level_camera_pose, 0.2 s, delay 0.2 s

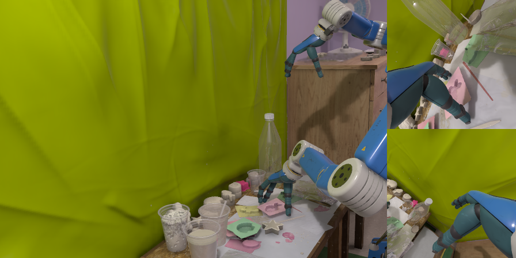R 372 186 1390, 0 100 0, -82 0 58, 96, tips 15 -12 123, 21 106 124, 4 106 125. L 225 574 1177, -20 97 -9, 51 2 -86, 96, tips 15 12 123, 21 -105 124, 4 -106 125. Camera 593, -2 25 97, 100 7 0
R593547597500600500418500558096t500500500i500500500m500500500 L556644544480597491551502414096t500500500i500500500m500500500

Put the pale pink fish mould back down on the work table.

L557633544t500500501
